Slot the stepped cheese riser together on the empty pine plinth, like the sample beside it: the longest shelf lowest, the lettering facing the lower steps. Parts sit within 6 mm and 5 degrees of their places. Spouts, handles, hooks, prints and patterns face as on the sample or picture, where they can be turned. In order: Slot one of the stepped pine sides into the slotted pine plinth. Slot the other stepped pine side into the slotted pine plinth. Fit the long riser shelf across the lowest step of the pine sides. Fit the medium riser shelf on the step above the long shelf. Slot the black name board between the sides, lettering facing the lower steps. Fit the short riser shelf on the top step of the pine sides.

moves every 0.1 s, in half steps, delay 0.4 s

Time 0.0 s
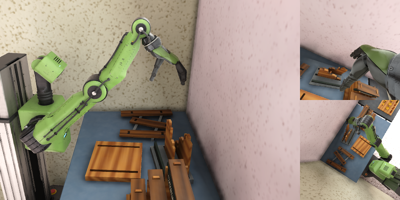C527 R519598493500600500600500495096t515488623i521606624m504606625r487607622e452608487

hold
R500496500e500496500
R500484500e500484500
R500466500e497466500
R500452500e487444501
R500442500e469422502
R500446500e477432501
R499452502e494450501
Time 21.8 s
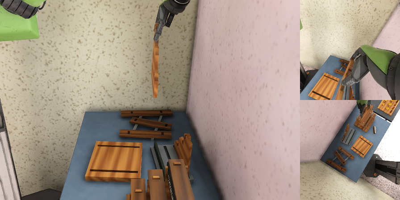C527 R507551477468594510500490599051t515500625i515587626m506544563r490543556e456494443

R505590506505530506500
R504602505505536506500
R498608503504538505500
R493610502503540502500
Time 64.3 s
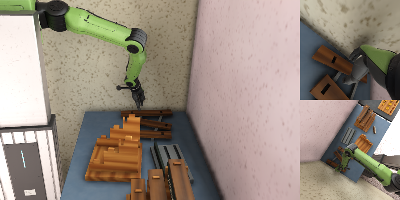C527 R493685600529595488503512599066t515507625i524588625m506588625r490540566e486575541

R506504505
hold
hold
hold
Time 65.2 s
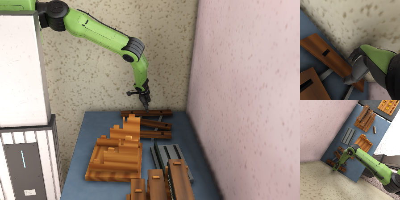C527 R501688604532595499487505599066t515507625i524588625m506588625r490540566e483583537

R498522499504500498500
R500512500
R500506500
hold
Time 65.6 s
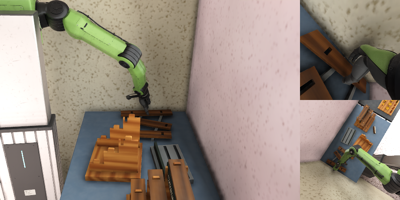C527 R501693605533594503487502599066t515507625i524588625m506588625r490540566e479591534

Ri501502500
Rt500502499i501495500m500496500
Rt500503499i501499500m500495500
Rt500504500m500495500
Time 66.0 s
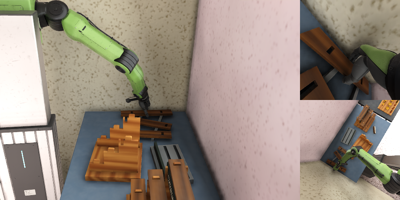C527 R501696605534594505487500599066t515506625i523586625m506588625r490540566e476595533

Rt499500500m500495500
Rt500499500m500495500
Rm500495500
Rm500495500
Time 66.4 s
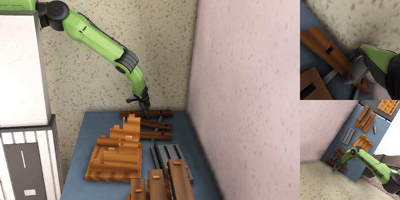C527 R501696605534594504487500599063t515508624i524587625m506585625r490540566e476596533

Rm500495500
Rm500495500
Rt500503500i500498500m500499500
Rt500514500i499493501m500496499r500500499
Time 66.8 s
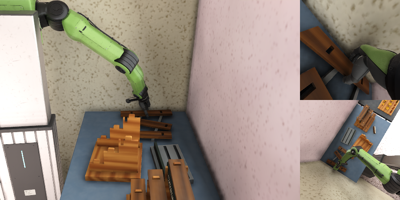C527 R501696605534594504487500599060t515508624i524589625m506578625r490540566e476595533

Rt501524498i499488500m500492497r500500497
Rt501529495i499486499m500486495
Rt501525495i500490499m499483494r500500497
Rt500527494i500492499m499476493r500500497
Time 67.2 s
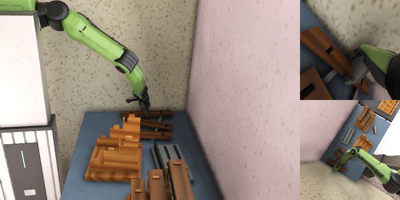C527 R501696605534594504487500599059t515508624i524588625m506575626r490540566e476595533

hold
Rr500501497
R498498499m500477493
R500490500e500490500
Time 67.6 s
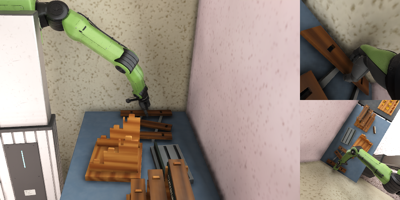C527 R501696605534594504487500599049t516515624i523579625m506578626r490540563e476595533

R500476500r500501497e500476500
R500458500e502458501
R498446499e506444502
R498442499e508440503
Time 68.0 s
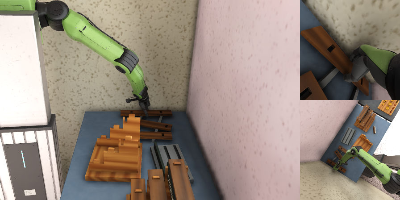C527 R501696605534594504487500599048t516515624i523578625m506577626r490541559e476595533

R498448499e504446501
R497452500e502452501
R497456500e498458499
R498466499e492470497
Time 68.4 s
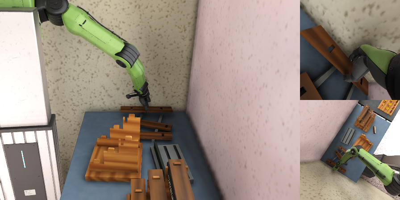C527 R501688605534594504487501599048t516514625i524578625m507577626r490542556e477587533

R498482499t499528494r500501500e492488497
hold
hold
R488502499499504502500
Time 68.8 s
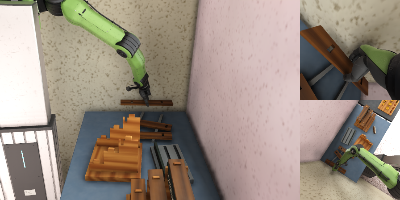C527 R501678605534594504487501599048t516514625i524578625m507577626r490542556e477576533

R473504493496510502500
R452506484494518505500
R436506475492524507500
R420506464490530510500
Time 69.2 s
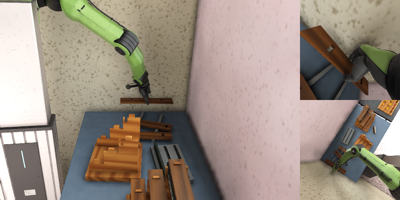C527 R501676605534594504487500599048t516514625i524578625m507577626r490543556e476575533

R413504453487534511500
R408502442487536511500
R409498438487536511500
R412496430487536511500
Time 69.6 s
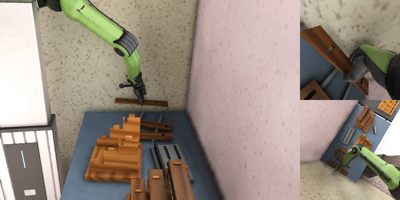C527 R492677601531595496499504600048t516514625i524578625m507577626r490543556e475576530

R413494429487536511500
R416492426487536511500
R417490427487536511500
R417488424487538511500t498528494i500494500
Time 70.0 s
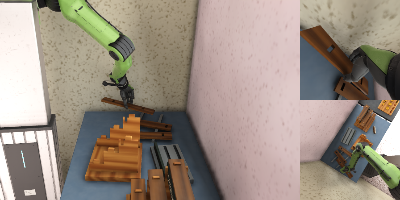C527 R473678590520596481524514596048t516514625i524578625m507577626r490543556e471579522

R417486424486538512500
R417486424486536512500
R417484427486536512500
R416484428485538511500
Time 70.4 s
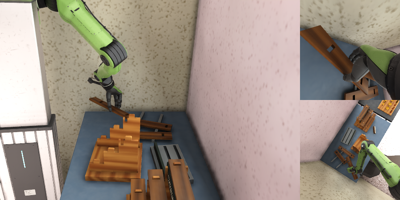C527 R455676575506595469548525584048t516514625i524578625m507577626r490543556e464582512

R415482430483538513500
R413482433485536514500t501527494i500494499
R415480437485536514500
R423482446486532512500
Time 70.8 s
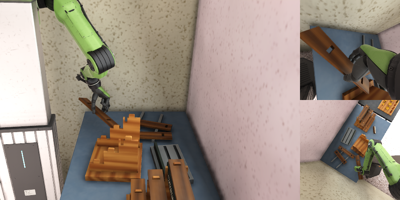C527 R437673559489591461566536566048t514515624i524578626m507577626r490543556e453585500

R435486457487526511500
R451490472490520507500
R467492484494512505500
R483496493498506503500
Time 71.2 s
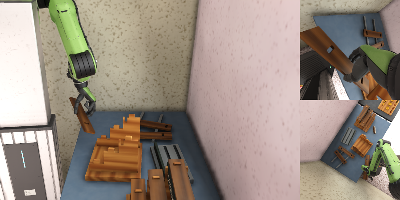C527 R418669544469585457577549541048t514514624i524578625m507577626r490543556e437587489

Rt502528494m498477492
hold
hold
B497500497
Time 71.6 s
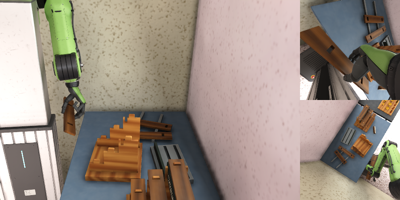C527 R407666538458580457579556525048t514514624i524578625m507577626r490543556e426587484

B489500486
B477501471
B465501455
B455502444
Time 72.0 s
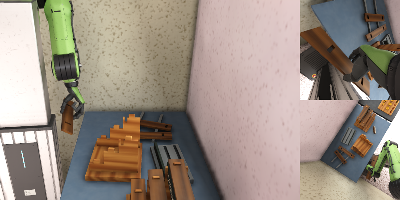C527 R407666537457579457579556524048t516514625i524578625m505577626r490543556e426587484

B448503435
B444504429
B442504428
R497498500 B443504430
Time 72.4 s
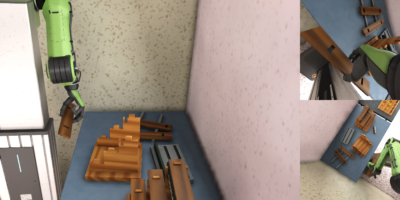C527 R409666526454579460581556518048t516514625i524578625m505577626r490543556e424587471

B447503434
B454503442
B463502453
B473501468
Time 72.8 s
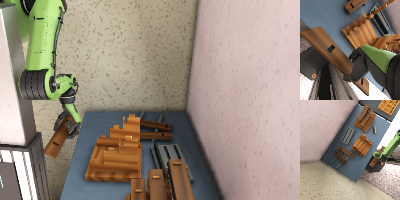C527 R411666493446579471583556501048t516514625i524578625m505577626r490543556e414587437

B485501484
Rt499528494i499494499 B496501498
B501501511
B501501523
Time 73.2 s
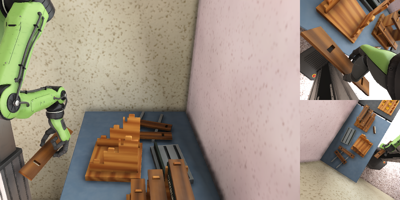C527 R407666464442579481582556487048t516514625i524578625m505577626r490543556e401587409

R500500503 B500501536
B500501547
B500501557
B500501565
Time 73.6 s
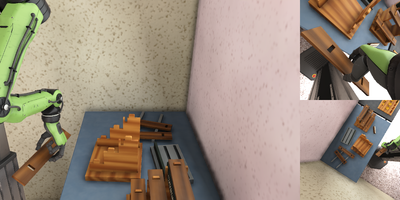C527 R406666461442579482581556485048t515514625i524578625m505577626r490543556e399587405

B500501572
B500501576
B500501578
B499501578
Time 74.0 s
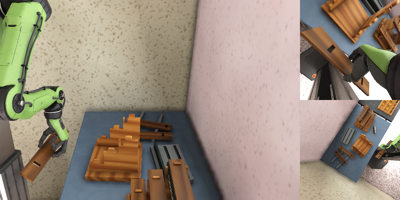C527 R406666467445579474583556496048t515514625i524578625m505577626r490543556e406587410

B499501576
B499501572
B500501566
B500501558
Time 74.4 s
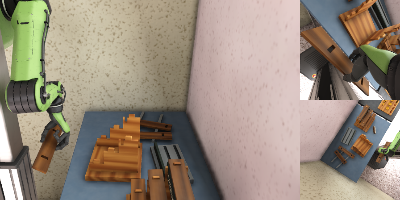C527 R405666477452579463581556515048t515514625i524578625m505577626r490543556e417587422

B500501548
B499501537
B499501526
B499501514
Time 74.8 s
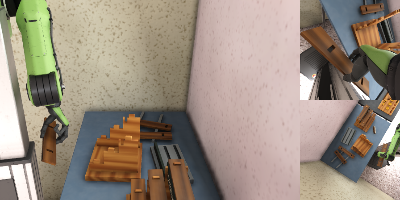C527 R401666486461579453576556532048t515514625i524578625m505577626r490543556e425587435

hold
hold
Rt498528494m501477492 B500500500
R507500500500502497500
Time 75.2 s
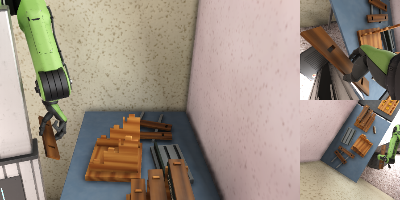C527 R399666491467579449572556540048t515514625i524578625m505577626r490543556e428587442

R518502503499506494500
R531504505501510488500
R544504508502514484500
R560504509501516478500
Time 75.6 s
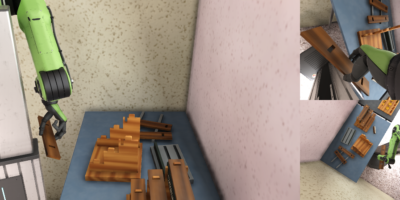C527 R399666491467579449572556541048t515514625i524578625m506577626r490543556e429587443

R572506511502520474500t501528494m499478493
R576506511503520472500
R579506511504520471500
R583508509504522471500t502528494m499477492
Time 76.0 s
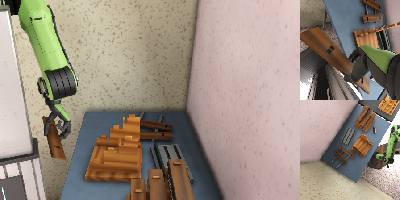C527 R405667492470582451578551536048t513514624i524578625m507577626r490543556e433587446

R586510504505522469500
R589514501507520470500
R589518501507518473500
R579520501507516478500
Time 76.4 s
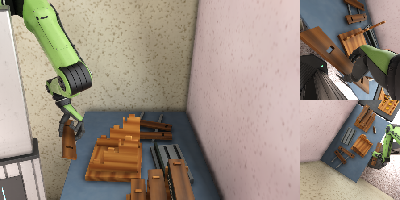C527 R421669494480588456591533524048t514514624i524578625m507577626r490543556e443584453

R564520500504512481500
R544514500502508487500
R529510501502506491500
R513504502
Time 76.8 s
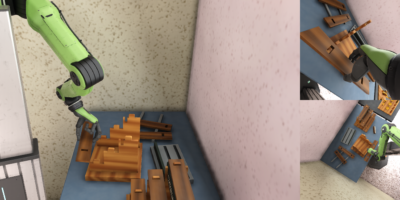C527 R440672495492592463599512510048t515514625i524578625m507577626r490543556e451582459

hold
hold
R500498500500500500500
R500500500
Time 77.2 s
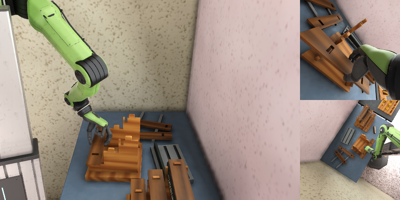C527 R451676495499594465600502503048t515514625i524578625m507577626r490543556e453582462

R501504498501502498500
R502510497501504498500t502528494m498477492
R504514495503504500500
R502514497502504501500
R501508498
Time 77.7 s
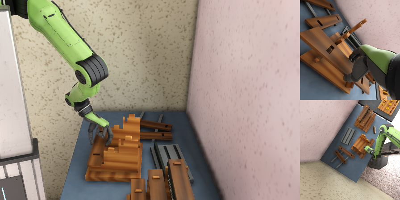C527 R451676495500594465600501503048t515514625i524578625m507577626r490543556e453582462

R500504503
R499502504
R499504504
R500504500
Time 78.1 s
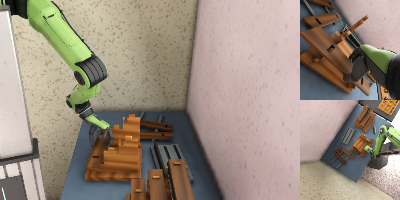C527 R452679494499594466600501500048t516514625i524578625m506576626r490543556e452583462

hold
R501506498
hold
R500506500
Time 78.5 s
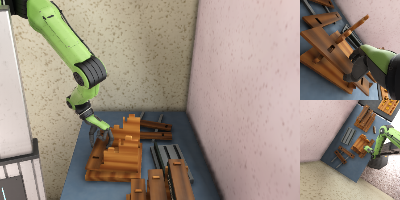C527 R452680495499594466600501500048t516514625i524578625m506576626r490543556e452583463

R500508500
hold
Rt500528494i500495500m500479493
hold
hold
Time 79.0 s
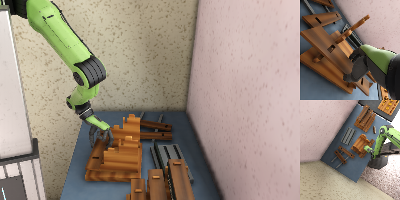C527 R452680494499594466600501500048t516514625i524578625m506576626r490543556e452583462

R502502501500498503500
R502500501500496503500
R502498501500496503500m500477492
R500500503500496503500
R502502501
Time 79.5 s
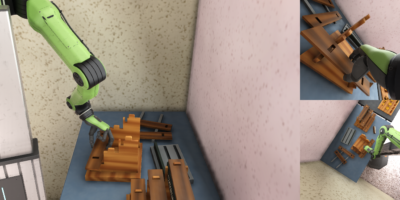C527 R452680494499594466600501500048t515514624i524578625m506577626r490543556e452584462

R501502498499498502500
R501502496
hold
R498502499
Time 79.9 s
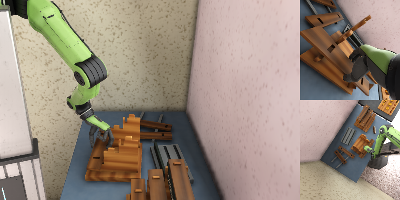C527 R452680495498594466600503503048t516514625i524578626m507576626r490543556e452583462

R499502502
R500502503
R500502503
hold
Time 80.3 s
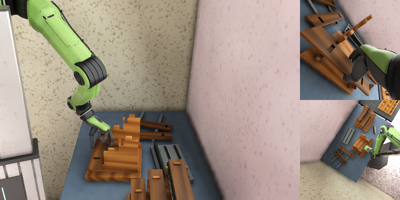C527 R452681494498594466600504503048t516514625i524578626m507576626r490543556e452583462

R500502500
hold
R498500499
hold
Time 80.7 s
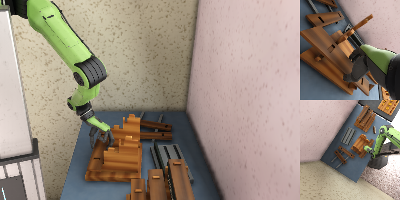C527 R452681495498594466600504503048t516514625i524578626m507576626r490543556e452583462

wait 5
R498500499
hold
R498502499
R498504499
R498506499e501506498
R500508500
R500508500
